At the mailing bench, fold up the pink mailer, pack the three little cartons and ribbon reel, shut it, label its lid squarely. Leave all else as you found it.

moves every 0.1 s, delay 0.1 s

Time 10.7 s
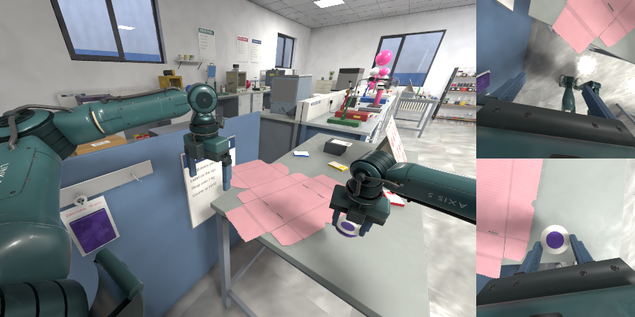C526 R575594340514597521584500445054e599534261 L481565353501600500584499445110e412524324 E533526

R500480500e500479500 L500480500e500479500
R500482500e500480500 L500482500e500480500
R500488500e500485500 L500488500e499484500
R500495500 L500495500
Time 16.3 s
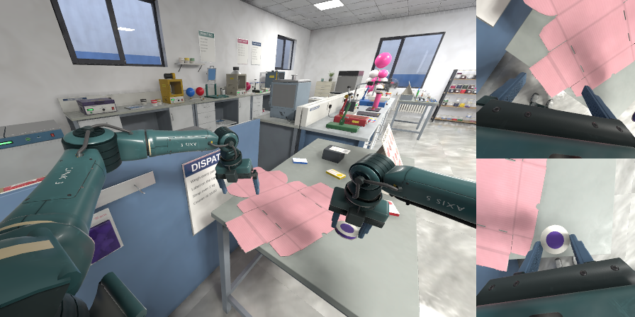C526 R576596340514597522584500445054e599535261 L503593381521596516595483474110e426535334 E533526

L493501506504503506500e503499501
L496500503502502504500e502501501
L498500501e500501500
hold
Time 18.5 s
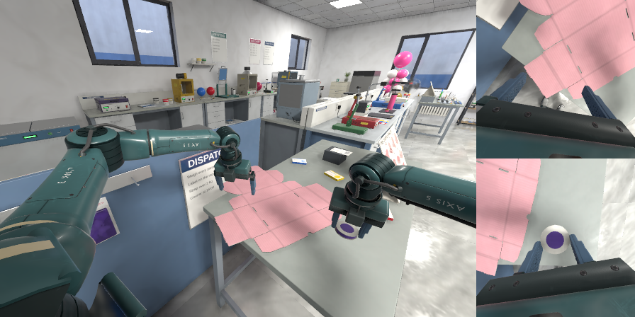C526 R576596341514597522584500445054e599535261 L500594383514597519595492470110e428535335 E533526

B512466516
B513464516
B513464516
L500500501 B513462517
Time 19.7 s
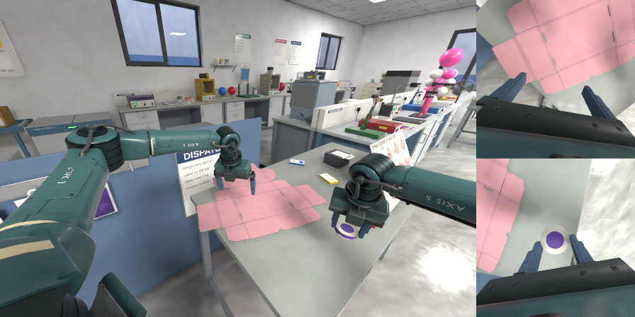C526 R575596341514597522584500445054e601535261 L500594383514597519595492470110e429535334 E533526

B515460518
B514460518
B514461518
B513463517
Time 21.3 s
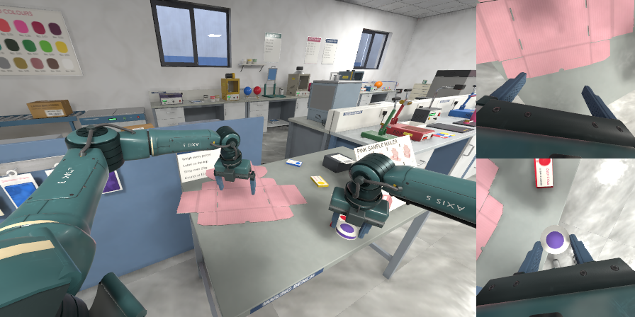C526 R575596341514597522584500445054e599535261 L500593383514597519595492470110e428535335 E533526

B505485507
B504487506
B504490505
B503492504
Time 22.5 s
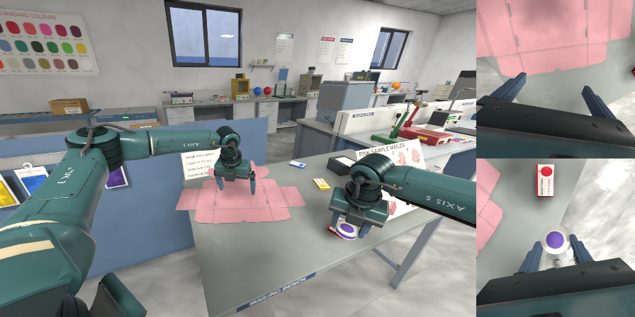C526 R576595341514597522584500445054e599535261 L500593383514597519595492470110e428535335 E533526

B541474548
B546471555
B550469559
B553468563
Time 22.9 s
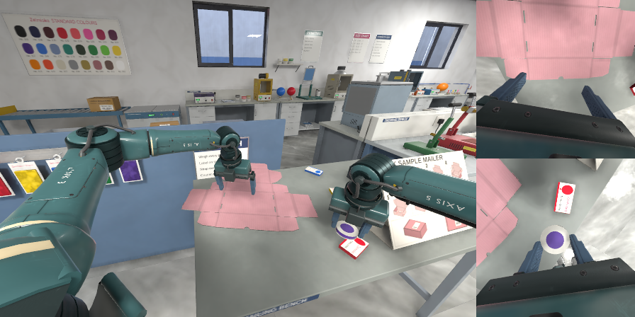C526 R576596341514597521584500445054e599535261 L500593383514597519595492470110e428535335 E533526

B554467565
B556466566
B555466565
B553467563
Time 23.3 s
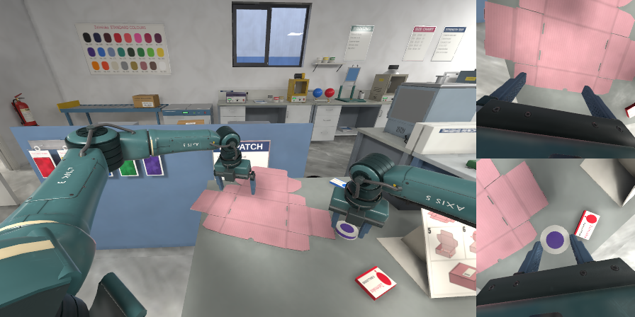C526 R575596341514597521584500445054e601535265 L500593383514597519595492470110e428535334 E533526

B551469560
B547471555
B542474551
B536477544
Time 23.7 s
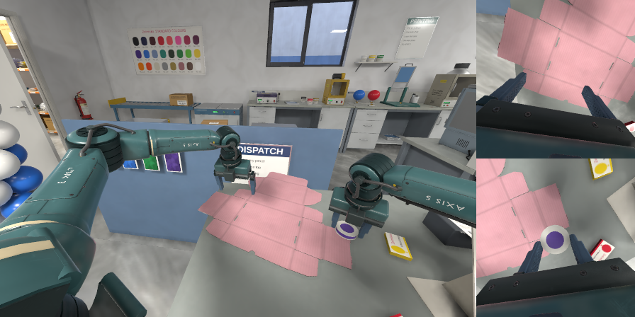C526 R575596340514597521584500445054e599535261 L500594383514597519595492470110e428535335 E533526

B531480537
B523485528
B516489520
B508494510
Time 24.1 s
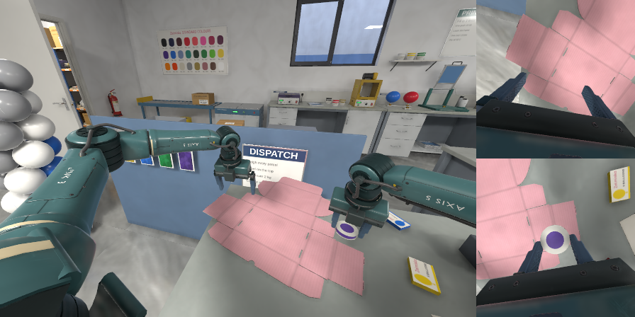C526 R575596340514597521584500445054e599535261 L500594383514597519595492470110e427534334 E533526

hold
hold
hold
hold
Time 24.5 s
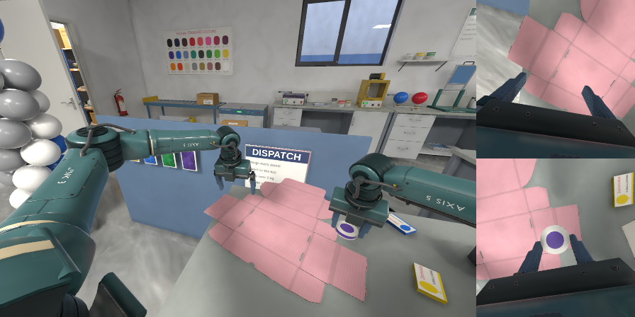C526 R575596341514597522584500445054e599535261 L500593383514597519595492470110e428535335 E533526

hold
E492503
E468513
E435527
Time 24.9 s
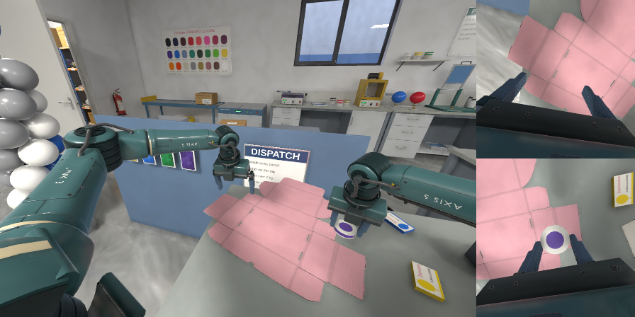C526 R574595342514597522584500446054e599535262 L498593383514597520595492471110e426534333 E532526

E404540
E387547
E387547
E406539
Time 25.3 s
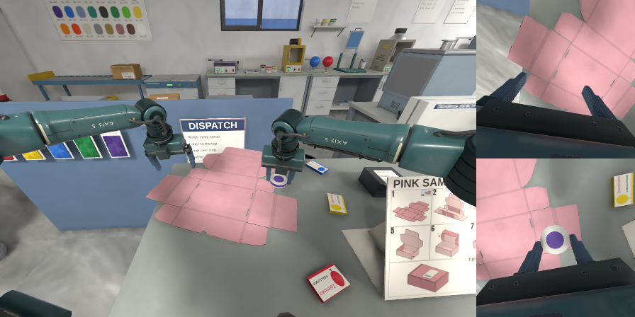C535 R524592362504597525599500483054e578531298 L438590371505597523599492510110e391531298 E510535

E438526
hold
hold
hold
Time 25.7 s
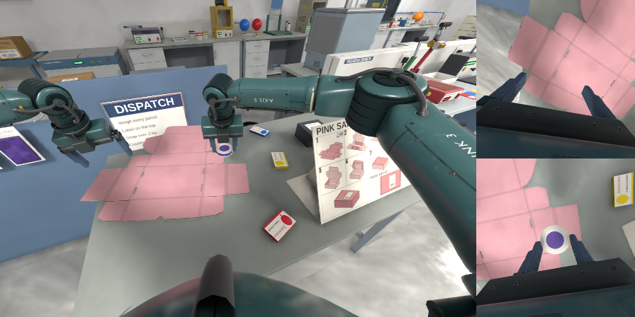C542 R488590365498597526600500509054e557529317 L403587351499597524593492535110e377528268 E495542

hold
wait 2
R518511490 L500523499500500500480
R536521480 L500546498
R545526476 L501557497
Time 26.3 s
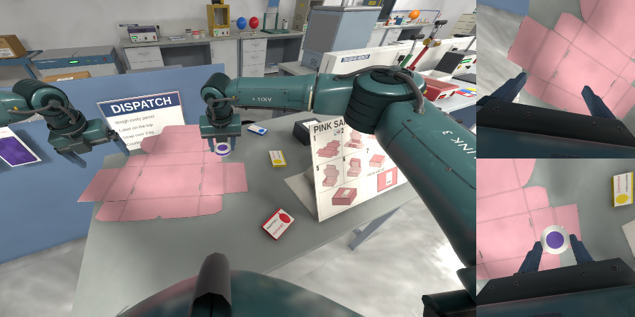C542 R489591363498597526599500511054e559529318 L402591350499597524593492537105e376529267 E494542

R544525476 L501550498501499500500
R544526476 L500532498
R543526476 L500511499
R542526477
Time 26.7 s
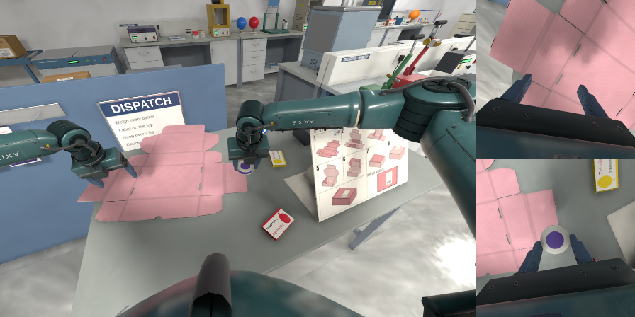C542 R506601354497596526599500511054e579532315 L402610349498597524592492538090e376537268 E494542

R538528479500499500500
R527532485
R515535492
R506530497
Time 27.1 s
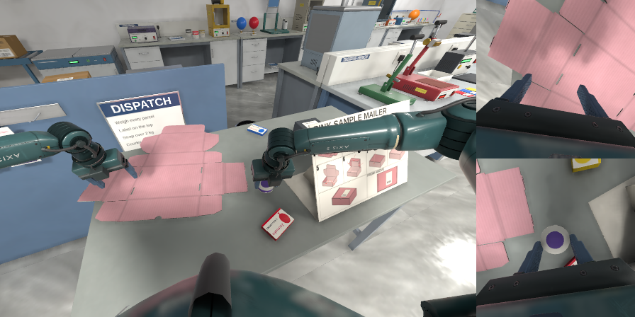C542 R523613346497596526599500511054e593537310 L402611349498597524592492538090e376537268 E494542

R502520499
R500510500
hold
hold
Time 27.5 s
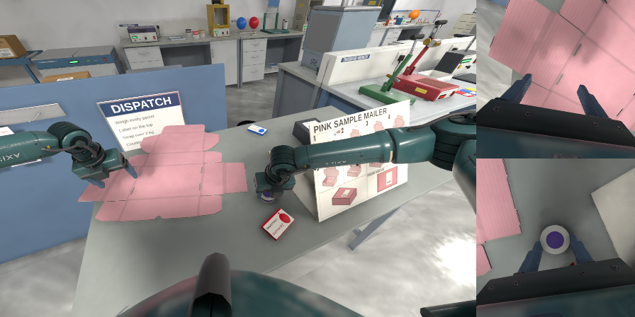C542 R525624344497596526599500511054e593542309 L402611349498597524592492538090e376537268 E494542

hold
hold
R500501500
R500502500500500500518
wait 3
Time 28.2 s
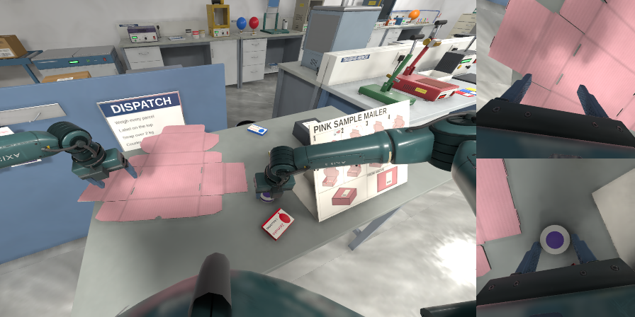C542 R525625344497596526599500511065e593543310 L402611349498597524592492538090e376537268 E494542

R499497500
R496481501
R491466502500500500518e497480502 Le500501500
R478470504 Le501498501
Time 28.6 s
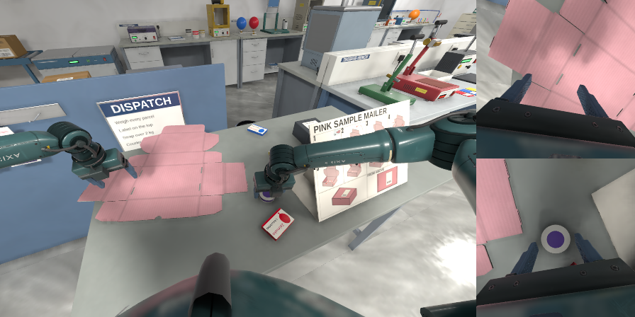C542 R525621344497596526599500512072e593541310 L402611349498597524592492538090e376537268 E494542

R464482506500501500500
R455493508
R449496509500501500500
R448499509501502500500
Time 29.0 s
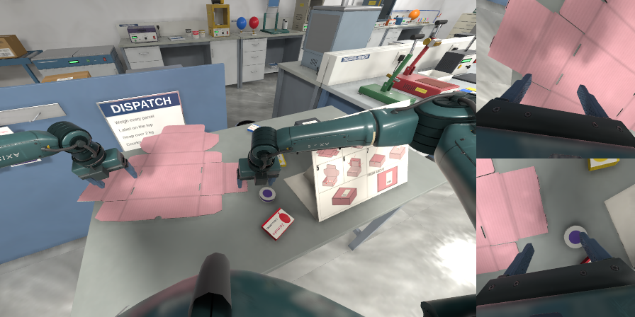C542 R511612347497596526599500511090e582537314 L402611349498597524592492538090e376536268 E494542

R448499509
R448498510501501500500
R448498510
R448499509501501500500
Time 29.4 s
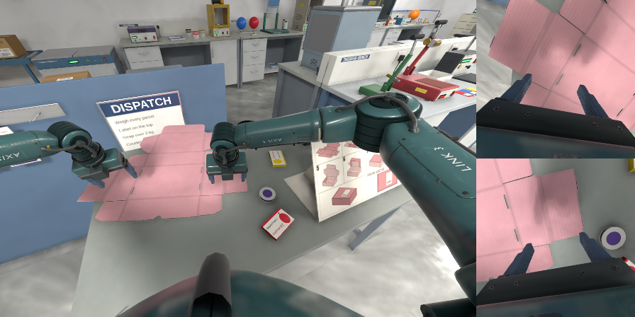C542 R491612350498596527600500508090e560539319 L402611349498597524592492538090e376536268 E494542

R451499508
R470499505
R490499502501500501500
hold
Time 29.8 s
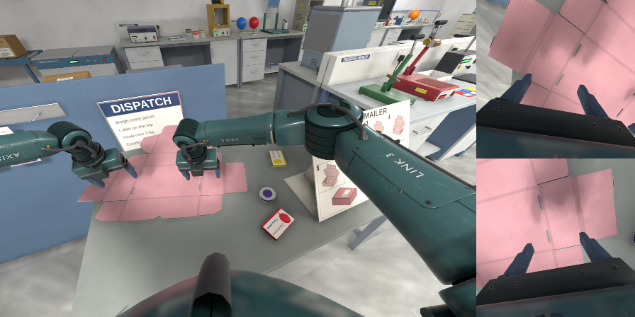C542 R470611353499596527600499507090e541542317 L402611349498597524592492538090e377536268 E494542

R501500501
hold
hold
R513504519504500500465 L493503510503497500460
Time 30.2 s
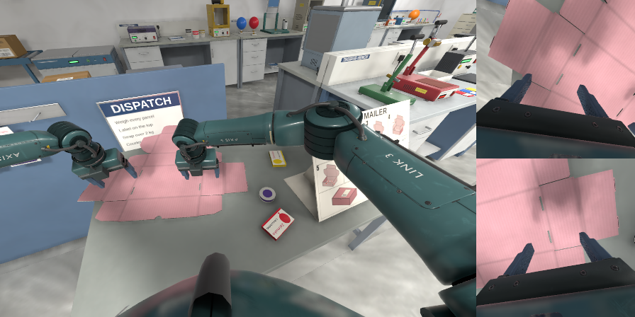C542 R469611354498596528600500507090e541542317 L402611349498597524592492538090e376536268 E494542

R525508538508500500500 L486505520505494500460
R531511546509500501500 L483506524506493500460
R530510546510500501500 L483506524507493501460
R530509545510500501500 L483505524507492501460
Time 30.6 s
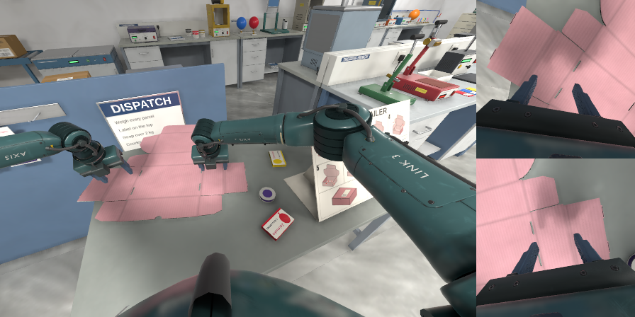C542 R479614369497593538600500507065e546543318 L396613357496595531589489544065e378538271 E494542

R529509545510500501500 L483505524507492500460
R528511543510500500500 L482505524507493500460
R525512537509500500500 L483506523507493501460
R517514526506500501500 L483505524508492501466
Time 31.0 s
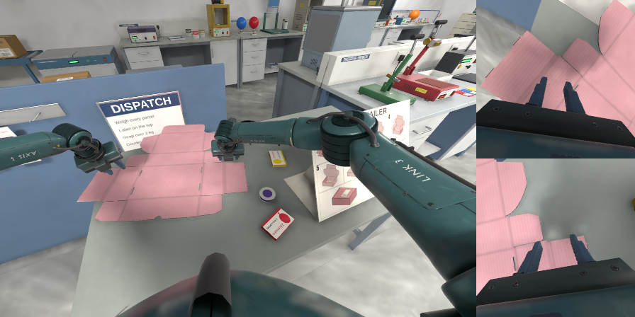C542 R491619388497586551600499507055e551547318 L388615367492592539583485553029e381541275 E494542

R508516514503500501500 L483505524507492501500
R502516506 L482505524507493500500
R500513502 L483505523507493500500
R500507500 L484506522507493501500
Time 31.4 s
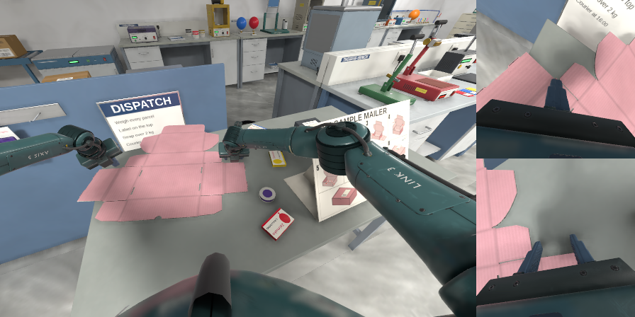C542 R495625393496584554600500507055e550552317 L381617377487587547577479560000e385545280 E494542

L486508520506494501500
L490513515504496500500
L494516509503497500500
L497516504
